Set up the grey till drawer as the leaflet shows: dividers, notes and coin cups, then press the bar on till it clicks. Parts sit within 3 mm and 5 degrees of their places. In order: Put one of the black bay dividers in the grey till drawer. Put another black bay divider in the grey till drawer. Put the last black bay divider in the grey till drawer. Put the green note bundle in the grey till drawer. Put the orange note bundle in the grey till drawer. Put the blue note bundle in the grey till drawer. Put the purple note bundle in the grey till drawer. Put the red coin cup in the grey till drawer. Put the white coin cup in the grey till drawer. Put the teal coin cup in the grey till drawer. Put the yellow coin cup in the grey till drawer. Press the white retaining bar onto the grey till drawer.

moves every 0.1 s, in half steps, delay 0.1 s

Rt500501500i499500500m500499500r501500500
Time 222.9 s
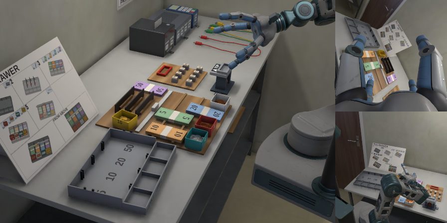C532 R555654603408530473471497596160t500407658i593500658m500593658r407500658e646602580

R500498500t500512500i488500500m500488500r512500500
R500496500
R500494500t500511499i489500499m500489499r511500499
Rt500511499i490500499m500490499r510500499
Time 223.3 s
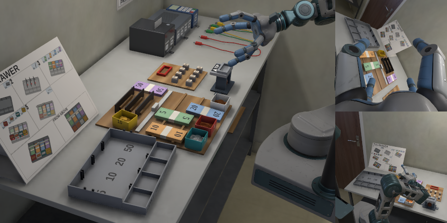C532 R555653603408530473471497596143t500419658i581500658m500581658r419500658e646602580

Rt500512500i489500500m500489500r511500500
Rt500512500i488500500m500488500r512500500
Rt500513500i488500500m500488500r512500500
Rt500512500i488500500m500488500r512500500
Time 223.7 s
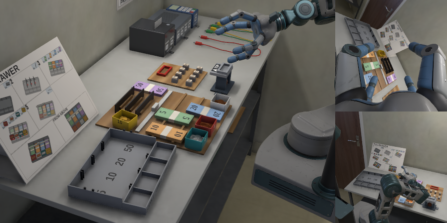C532 R555653603408530473471497596114t500435657i568500658m500568658r432500658e646602579

R497502503t500512500i488500500m500488500r512500500
R494506505500498497500t500512500i488500500m500488500r512500500
R491510511502496493500t500512500i488500500m500488500r512500500
R487514515502494490500t500512500i488500500m500488500r512500500
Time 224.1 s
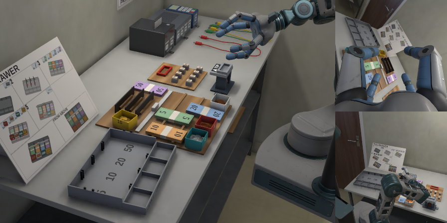C532 R554654604409532472470497595085t500450657i554500658m500554658r446500658e645603581

R482520519502494487500t500512500i488500500m500488500r512500500
R476524524502494487500t500512500i488500500m500488500r512500500e467498533
R472524526502492485500t500512500i488500500m500488500r512500500e460498536
R463528528502492482500t500512500i487500500m500487500r513500500e456500538
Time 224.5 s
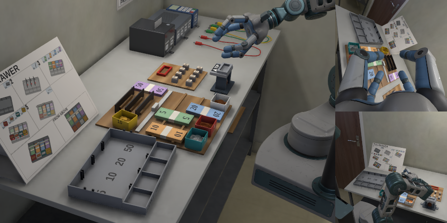C532 R550659609415541468464499593055t500465658i540500658m500540658r460500658e639603588

R462530529505492479500t500510500i487500500m500487500r513500500e450502537
R458532531507490478500t500505500i488500500m500488500r512500500e442502537
R452534530505490476500t500503500i494500500m500494500r506500500e435502538
R448532529505492476500t500503499i496500498m500496498r504500498e428502534
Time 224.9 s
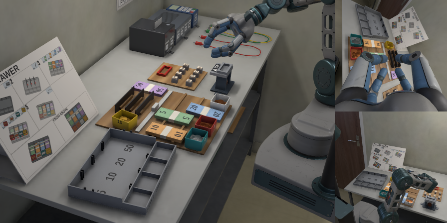C532 R541666616425555463458503591032t500475658i526500658m500526658r474500658e627603597

R444532527507492475500t500510496i487500494m500487494r513500494e422502528
R440532523507492472500t500501500i499500500m500499500r501500500e417504522
R438530519508494471500t500497502e414504516
R439528513508496471500t500495502i505500503m500505503r495500503e412502507
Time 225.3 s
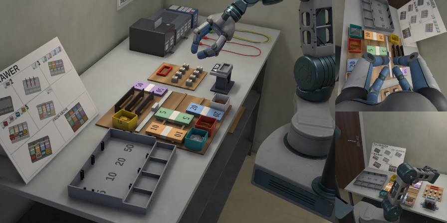C532 R530673621439570462454508588025t500478657i522500656m500522656r478500656e610604603

R437524509510496472500e409502499
R436522501510496472500e411504492
R441518495510498472500e413504485
R444514489510500472500e416502477
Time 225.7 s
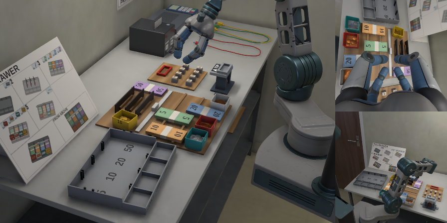C532 R518678622456582464453513587029t500476657i524500658m500524658r476500658e591605603

R448512485510500475500e419502471
R453510481510500475500e425504466
R459506476509500478500e432504462
R464502473509502478500e440502458
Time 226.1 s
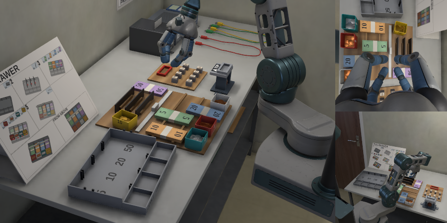C532 R508681619471591469456516588029t500476657i524500658m500524658r476500658e575606597

R470500470509502481500e445502458
R474500472508502482500e452502460
R479500474508502485500e461502463
R484498477506502486500e468502465
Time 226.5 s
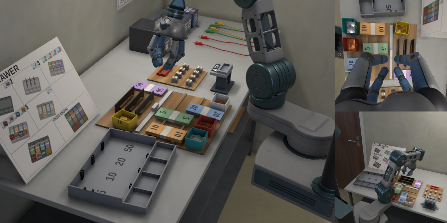C532 R503681613483595474459517590029t500476657i524500658m500524658r476500658e564607589

R488496478506502489500e474502469
R491496481505500490500e480502475
R495498486503500494500e485502481
R498498491502500496500e491500487
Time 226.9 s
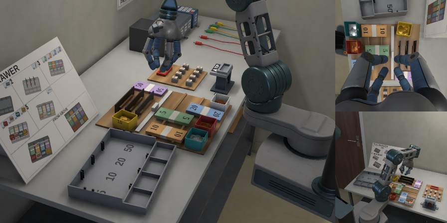C532 R501680609490597477461517590029t500476657i524500658m500524658r476500658e560607584

R499500496
R499500499
hold
hold
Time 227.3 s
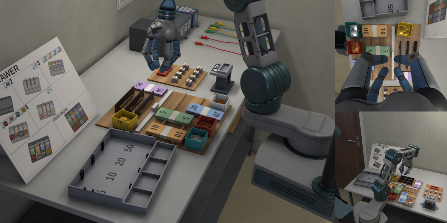C532 R501680609491597477461517590029t500476657i524500658m500524658r476500658e559607583

R491516502
R483536508
R470558511
R463572515
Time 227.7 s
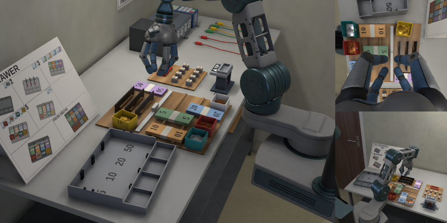C532 R497687610491597477461518590029t500476657i524500658m500524658r476500658e556609584

R461580517503502500500
R463578515
R471564510
R483546508
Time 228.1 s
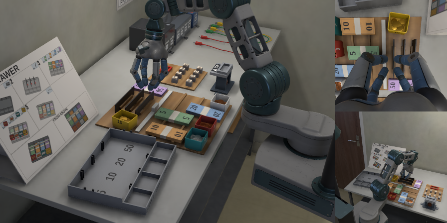C532 R490703613491597477462518591029t500476657i524500658m500524658r476500658e548615588

R493522504
R497506500
hold
hold
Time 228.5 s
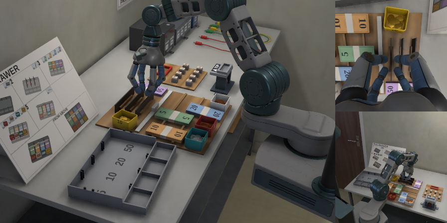C532 R489706613491597478462517591029t500476657i524500658m500524658r476500658e547616588

R499514501
R499528501
R499538501499500501500
R500540500
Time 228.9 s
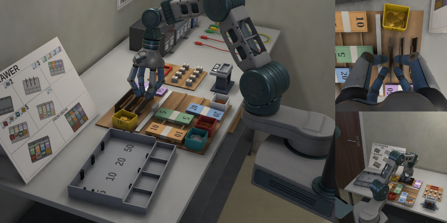C532 R489711613491597478462517591029t500476657i524500658m500524658r476500658e546618589

R501536501
R501530499
R500516500
R500506500
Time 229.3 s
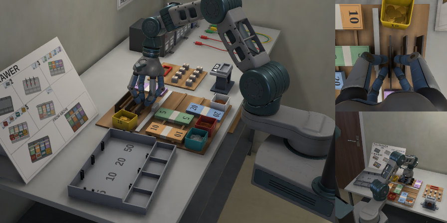C532 R489718614490597477462517591029t500476657i524500658m500524658r476500658e544620591

R500500500
Rt500506500i494500500m500494500r506500500
Rt500501500i497500499m500497499r503500499
Rt500504498i492500497m500492497r508500497
Rt500505500i495500500m500495500r505500500
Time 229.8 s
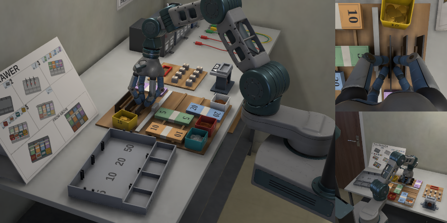C532 R489718614490597478462517591023t500479657i521500657m500521657r479500657e544620590

Rt500504501i497500501m500497501r503500501
Rt500503501i498500501m500498501r502500501
Rt500501500i500500501m500500501r500500501
Rt500504498i495500498m500495498r505500498
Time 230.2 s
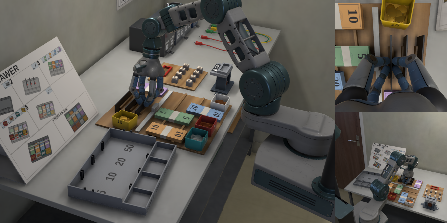C532 R489718614490597478462517591014t500483658i516500657m500516657r484500657e544620590

Rt500503500i497500500m500497500r503500500
Rt500503499i496500498m500496498r504500498
Rt500505498i492500496m500492496r508500496
Rt500507496i489500494m500489494r511500494
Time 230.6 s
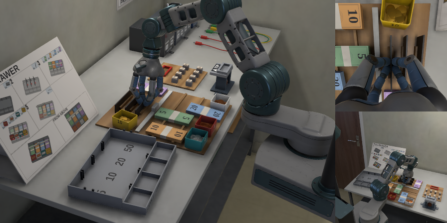C532 R489718614490597478462517591010t500486657i514500657m500514657r486500657e544620590

hold
hold
R500484500t500505497
R499466499
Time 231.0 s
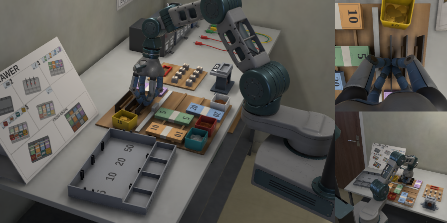C532 R489717614490597478462517591007t500487656i513500656m500513656r487500656e544619590

R499444496500502500500
R498430483500508500500
R492440453500520500500
R485462421500530500500
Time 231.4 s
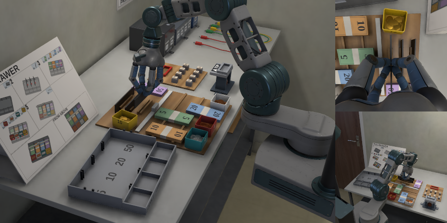C532 R488704609488597479468517593007t500487656i513500656m500513656r487500656e548614585

R483484407500536500500
R483494404500536500500
R484498406499536499500
R483498404499538499500
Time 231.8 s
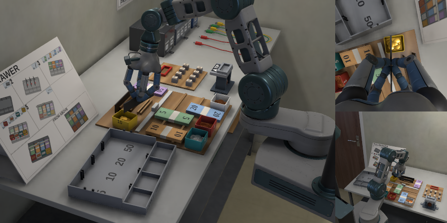C532 R483702589483597482494517598007t500487656i513500656m500513656r487500656e550608569

R483498404500538500500
R483498404500536500500
R483498404500536500500
R483498404500538500500
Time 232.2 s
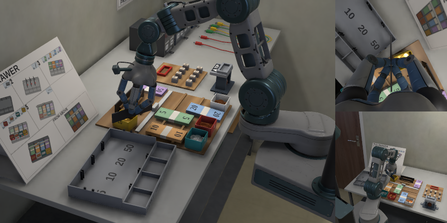C532 R479702569479597487521517596007t500487656i513500656m500513656r487500656e551605554

R483498404500538500500
R482498403500538500500
R480500404500536500500
R482498403500536500500
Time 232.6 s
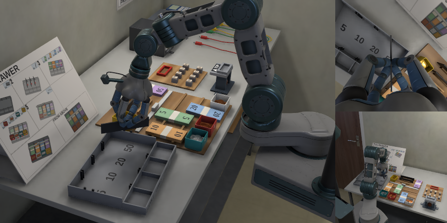C532 R475702549477597493547517587007t500487656i513500656m500513656r487500656e552604541

R483498404501538501500
R483498404501538501500
R483498404500538500500
R480498404500536500500
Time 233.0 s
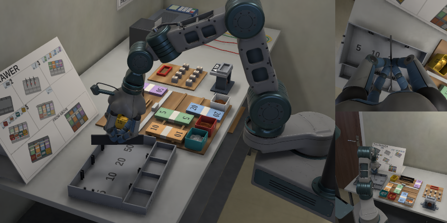C532 R470701529476597500569517571007t500487656i513500656m500513656r487500656e550605528

R483502404500536500500
R483508407500536500500
R486518429500528500500
R491526454501518501500
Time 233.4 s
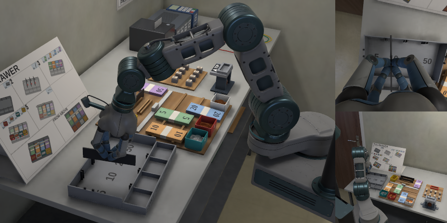C532 R466703511477597506584517552007t500487656i513500656m500513656r487500656e546608516

R497518479501510501500
R499506493
R500500500
hold
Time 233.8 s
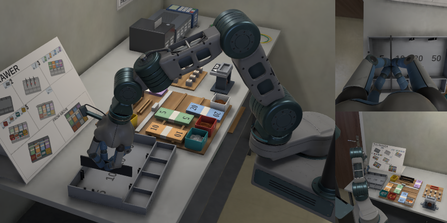C532 R466706508477597508586517548007t500487656i513500656m500513656r487500656e544610513

R500502500
R503510500504500502500
R503518500507500502500
R503520497
R500518500
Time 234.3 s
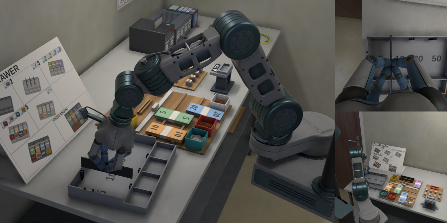C532 R466708508476597510586516549007t500487656i513500656m500513656r487500656e544610512

R497516503
R493516504
R494516503
R497518500
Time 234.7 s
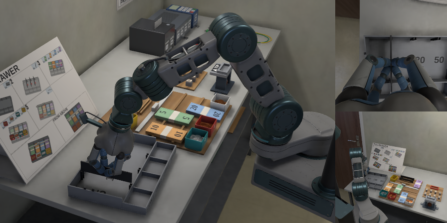C532 R465712508476597511586516549007t500487656i513500656m500513656r487500656e541612512

R500522500
R500524500
R501520501
R501516501
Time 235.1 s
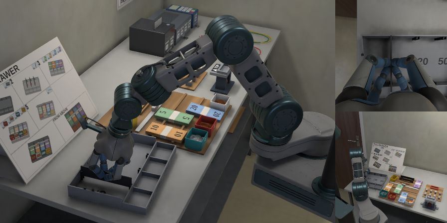C532 R465716508476597511586516548007t500487656i513500656m500513656r487500656e540613511

hold
R500502500
hold
hold
Rt500502499i496500498m500495498r505500498
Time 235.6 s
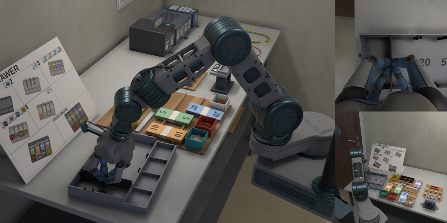C532 R466718508476597511586516548008t500486656i513500656m500513656r486500656e539614511

Rt500501500i501500500m500499500r499500500
Rt500498500i502500500m500502500r498500500
Rt500496500i504500500m500504500r496500500
Rt500493500i507500500m500507500r493500500
Rt500492501i508500501m500508501r492500501
Rt500495501i505500501r495500501
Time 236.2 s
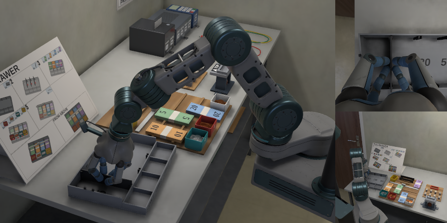C532 R465718508476597511586516549021t500479657i520500657m500520657r480500657e539614511

hold
R500486500m500501500
R501462501
R503446521500492500500
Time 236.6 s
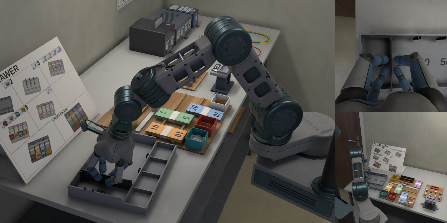C532 R465714508476596511586516549026t500477657i522500657m500523657r478500657e541612512

R506442554500480500500
R509456584499470499500t500499500i502500500m500501500r498500500
R510476597499464499500e521482562
R510492600499462499500
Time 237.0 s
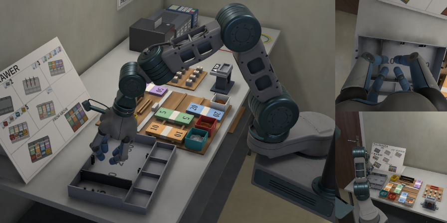C532 R467705523474596505575516564028t500477657i523500657m500523657r476500657e547607522

R510498600500462497500m500501500
R511498604499462499500
R511498601499462499500
R511498601499462499500
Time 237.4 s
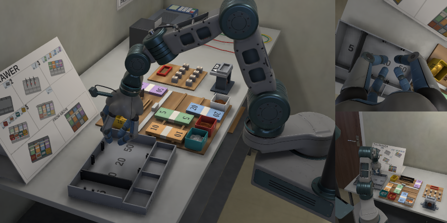C532 R470705544475597498554516583029t500476657i524500657m500524657r476500657e548606536

R510500600499462499500
R510500602499462499500
R511498601499462499500
R511498601499462499500
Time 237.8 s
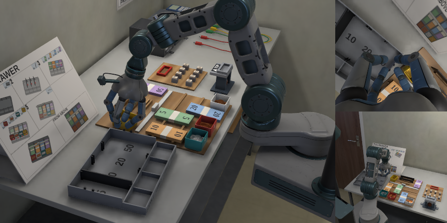C532 R473704565477597491529516594029t500476657i524500657m500524657r476500657e547607551

R511498601499462499500
R508498601499462499500
R510500600499462499500
R510500600500462500500
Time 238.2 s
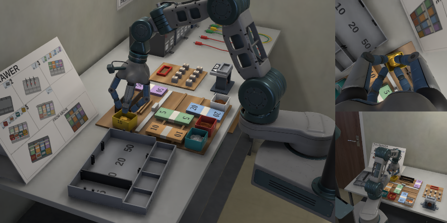C532 R476704586482597484501516599029t500476657i524500657m500524657r476500657e545610568

R510498600500462500500
R510498600499462499500
R510502600499462499500
R509508590499466499500
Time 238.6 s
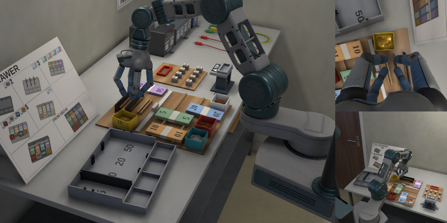C532 R478704607488597479474517595029t500476657i524500657m500524657r476500657e542618585

R507514570500474500500
R504514543500484500500
R502508520
hold
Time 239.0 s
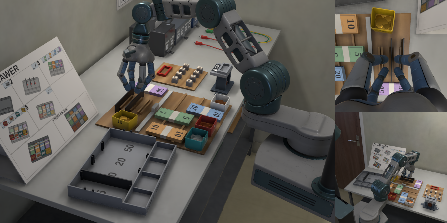C532 R480706618491597478461517591029t500476657i524500657m500524657r476500657e541625595

hold
hold
hold
R500512497499498501500
R500528497
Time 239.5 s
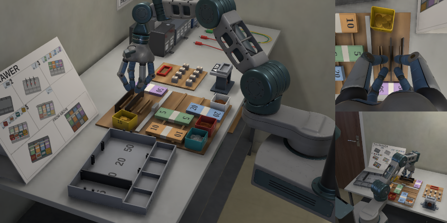C532 R480707617491597477461517590029t500476657i524500657m500524657r476500657e541625595

R500538500500498500500
R500540500
R500536500
R500528500
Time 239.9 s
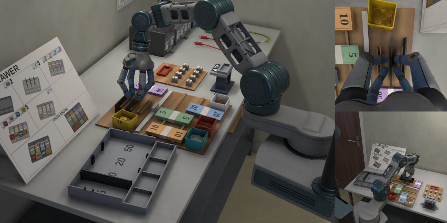C532 R480715617491597477460518590029t500476657i524500657m500524657r476500657e539627595

R500516500
hold
hold
Rt500505500i494500500m500494500r506500500
Rt500502500i498500499m500498499r502500499
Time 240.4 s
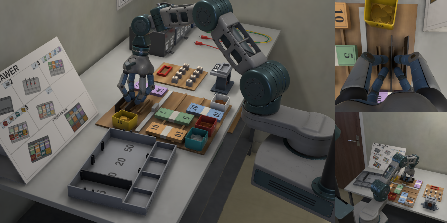C532 R480717617491597477460517590029t500476657i524500657m500524657r476500657e539627595

Rt500504498i494500497m500493497r507500497
Rt500504500i496500500m500495500r505500500
Ri498500501m500497501r503500501
Ri499500502m500498502r502500502
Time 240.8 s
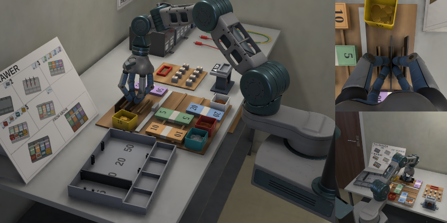C532 R480717617491597477460517590016t500482657i518500657m500517657r483500657e539627595

Rt500504501i497500501m500496501r504500501
Ri496500500
Rt500503499i496500498m500496498r504500498
Rt500504497i492500496m500492495r508500495
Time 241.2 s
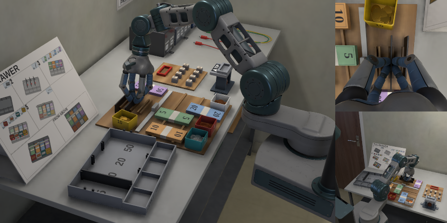C532 R480717617491597477460517590010t500486658i516500657m500515658r485500658e539627595

Rt500505496i491500495m500490494r510500494
Rt500505497i491500496
Rt500505497i492500496m500490495r510500495
Ri492500496
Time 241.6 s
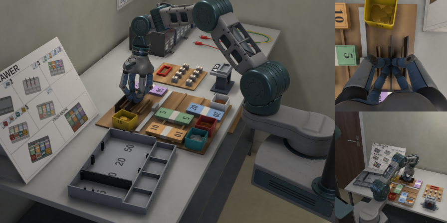C532 R480717617491597477460517590007t500487656i513500656m500513656r487500656e539627595

hold
R500498500t500505498
R500484500
R500468500
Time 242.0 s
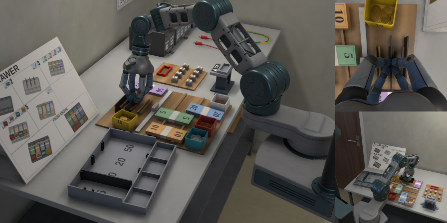C532 R480716617491597477460517590007t500487656i513500656m500513656r487500656e539627595

R500444494500502500500
R501430483500508500500
R499442457500520500500
R497466432500530500500
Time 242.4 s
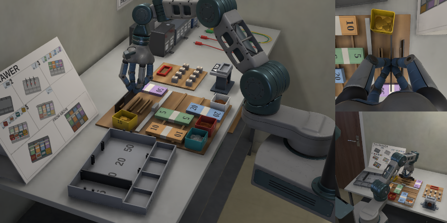C532 R479704613489597479467517593007t500487656i513500656m500513656r487500656e542621590

R495484418500536500500
R495494418500538500500
R496498419499538499500
R496500419499536499500
